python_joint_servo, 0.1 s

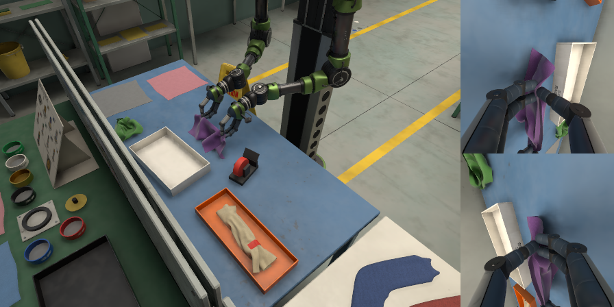R joints -31 -12 98 -79 -33 -97, 535 -78 81, 65 -3 -76, -76 3 -65, 0, tips 0 -6 142, 12 6 145, -12 6 145. L joints -27 -14 99 -77 -27 -100, 535 85 80, 65 -1 -76, 76 -1 65, 0, tips 0 7 143, 12 -7 145, -12 -7 145. Torso joints 698. Base. Camera 1065 885 944, -40 -57 -72, -80 60 -3
right.servo_j([-0.536, -0.213, 1.717, -1.379, -0.584, -1.695])
right.gripper.move(0.000)
right.move_thumb(0.000, -0.006, 0.142)
right.move_index(0.012, 0.006, 0.145)
right.move_middle(-0.012, 0.006, 0.145)
left.servo_j([-0.480, -0.237, 1.736, -1.350, -0.470, -1.738])
left.gripper.move(0.000)
left.move_thumb(0.000, 0.007, 0.143)
left.move_index(0.012, -0.007, 0.145)
left.move_middle(-0.012, -0.007, 0.145)
torso.move(0.698)
base.move(0.000, 0.000, 0.000)

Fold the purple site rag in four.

right.servo_j([-0.588, -0.260, 1.689, -1.557, -0.627, -1.500])
right.move_thumb(0.000, 0.008, 0.135)
right.move_index(0.012, -0.005, 0.140)
right.move_middle(-0.012, -0.005, 0.139)
left.servo_j([-0.527, -0.288, 1.712, -1.576, -0.507, -1.493])
left.move_thumb(0.000, -0.007, 0.136)
left.move_index(0.012, 0.005, 0.139)
left.move_middle(-0.012, 0.005, 0.140)
